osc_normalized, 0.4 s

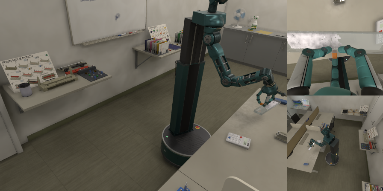R 517 195 170, 0 0 -100, -30 -95 0, 28, tips 0 -19 150, 16 9 150, -25 15 153. Base. Camera 1267 -1095 950, -78 36 -52, 40 91 2

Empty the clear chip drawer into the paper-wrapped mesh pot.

[0.000, -0.004, 0.002, 0.000, 0.000, 0.000, 0.83, 0.000, 0.000, 0.000, 0.000, 0.000, 0.000, 0.000, 0.000, 0.000, -0.001, 0.000, -0.340]
